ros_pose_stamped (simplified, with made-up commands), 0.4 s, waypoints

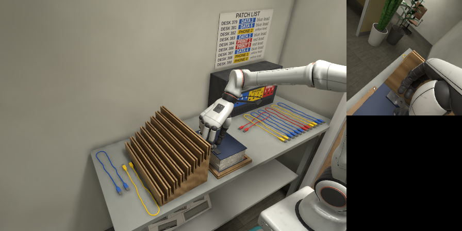R 444 229 124, 1 3 -100, -22 97 3, 33, tips 21 40 177, 33 94 178, 9 94 178, -14 57 94, -30 56 84. Base. Camera -99 695 705, 76 -37 -53, -45 -89 -1
pose: {position: {x: 0.4442, y: 0.2289, z: 0.1243}, orientation: {x: -0.112, y: 0.994, z: 0.015, w: 0.008}}
gripper: {position: 0.0329}
thumb: {thumb_x: 0.0213, thumb_y: 0.0396, thumb_z: 0.1768}
index: {index_x: 0.0334, index_y: 0.0939, index_z: 0.1781}
middle: {middle_x: 0.0095, middle_y: 0.0938, middle_z: 0.1781}
ring: {ring_x: -0.0141, ring_y: 0.0570, ring_z: 0.0937}
little: {little_x: -0.0304, little_y: 0.0556, little_z: 0.0844}
base: {forward: 0.0000, left: 0.0000, turn_left: 0.000}

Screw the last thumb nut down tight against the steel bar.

pose: {position: {x: 0.4446, y: 0.2317, z: 0.1214}, orientation: {x: -0.339, y: 0.941, z: 0.012, w: -0.007}}
gripper: {position: 0.0190}
thumb: {thumb_x: 0.0213, thumb_y: 0.0456, thumb_z: 0.1768}
index: {index_x: 0.0334, index_y: 0.0859, index_z: 0.1781}
middle: {middle_x: 0.0084, middle_y: 0.0878, middle_z: 0.1781}
ring: {ring_x: -0.0142, ring_y: 0.0571, ring_z: 0.0938}
little: {little_x: -0.0302, little_y: 0.0556, little_z: 0.0844}
base: {forward: -0.0001, left: -0.0001, turn_left: 0.000}
